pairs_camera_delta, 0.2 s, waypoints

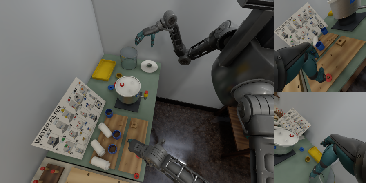R 51 -329 865, -28 58 76, -94 -3 -33, 96, tips 15 -12 123, 21 106 124, 4 106 125, -13 107 122. L -2 330 722, -2 56 83, 86 43 -27, 26, tips 16 -18 107, 16 -76 108, 6 -43 74, -10 -40 66. Base. Camera 1638, 3 -57 -82

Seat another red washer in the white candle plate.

R: position x=+0 y=+0 z=+0 rotation rx=+0.1 ry=+0.0 rz=+0.0 thumb thumb_x=+0 thumb_y=+0 thumb_z=+0 ring ring_x=+0 ring_y=+0 ring_z=+0 | L: position x=+7 y=+44 z=+14 rotation rx=-0.6 ry=-1.7 rz=-1.9 grip=+1 thumb thumb_x=+0 thumb_y=+0 thumb_z=+0 index index_x=+0 index_y=+0 index_z=+0 middle middle_x=+0 middle_y=+0 middle_z=-1 ring ring_x=+0 ring_y=+0 ring_z=+0
